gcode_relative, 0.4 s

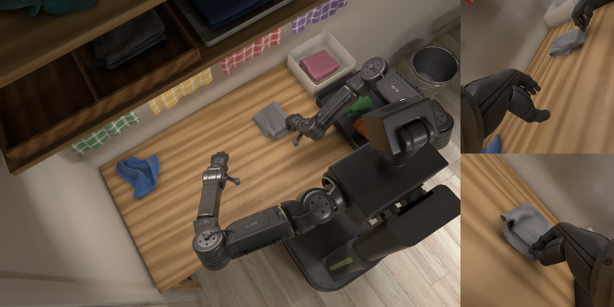R 457 -2 836, 8 0 -100, 99 6 8, 0, tips 12 42 101, 20 41 105, 3 40 105, -11 42 102, -23 43 92. L 431 332 931, 6 -4 -100, -82 57 -7, 42, tips 12 -12 104, 18 -67 105, 3 -67 105, -10 -67 102, -23 -69 92. Base. Camera -59 452 2288, 36 -11 -93, -52 -85 -10

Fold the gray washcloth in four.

T1 G91 G1 X3.4 Y-0.3 Z3.5 A0.0 B0.0 C0.0 S27.3
T1 M100 (thumb) -1.6 -23.6 0.8
T1 M100 (index) 2.7 20.0 3.3
T1 M100 (middle) -1.5 20.8 2.4
T1 M100 (ring) -0.5 19.9 1.1
T1 M100 (little) -1.7 16.0 1.0
